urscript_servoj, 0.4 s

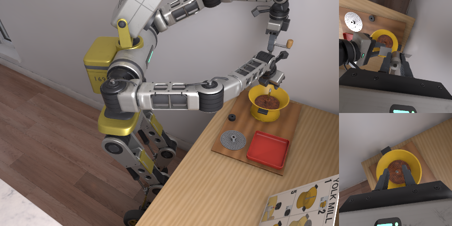R joints 93 2 -97 58 -85 53 2, 593 106 177, 32 44 -84, 81 -59 0, 36. L joints 114 19 -104 49 111 -100 10, 571 180 317, 0 0 -100, 33 95 0, 24. Torso joints 424. Base. Camera 369 -867 955, -16 69 -71, 98 17 -6
servoj([1.6206, 0.0301, -1.6872, 1.0046, -1.4799, 0.9272, 0.0280]) # right
rq_move(172) # right
servoj([1.9862, 0.3339, -1.8229, 0.8593, 1.9392, -1.7433, 0.1755]) # left
rq_move(199) # left
set_torso([0.424])
set_base([0.000, 0.000, 0.0000])

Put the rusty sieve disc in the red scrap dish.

servoj([1.5919, 0.0266, -1.7013, 1.0004, -1.4966, 0.8981, 0.0291]) # right
rq_move(254) # left
set_base([0.000, 0.000, 0.0002])
